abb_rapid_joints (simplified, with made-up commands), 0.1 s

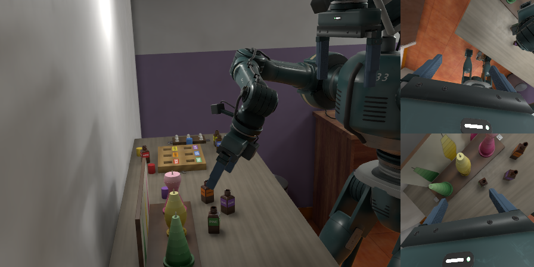R joints 105 -3 -105 67 86 -95 -62, 543 -2 192, 29 -36 -89, -78 -63 1, 97. L joints 144 42 -108 90 -50 109 -131, 395 223 434, 0 0 -100, 0 -100 0, 110. Torso joints 366. Base. Camera 970 809 554, -41 -87 -27, -90 43 -4
T_ROB_R: MoveAbsJ [104.5,-3.1,-104.9,67.2,85.6,-95.3,-61.8], v10, fine, tool0;
T_ROB_R: g_MoveTo 96.9;
T_ROB_L: MoveAbsJ [143.8,42.1,-108.2,90.5,-50.5,108.9,-131.2], v10, fine, tool0;
T_ROB_L: g_MoveTo 110.0;
Set_torso [365.8];
Set_base [0.0,0.0,0.0];

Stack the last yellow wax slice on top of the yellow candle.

T_ROB_R: MoveAbsJ [105.1,-4.4,-103.9,67.2,86.3,-96.7,-60.6], v150, fine, tool0;
T_ROB_R: g_MoveTo 100.4;
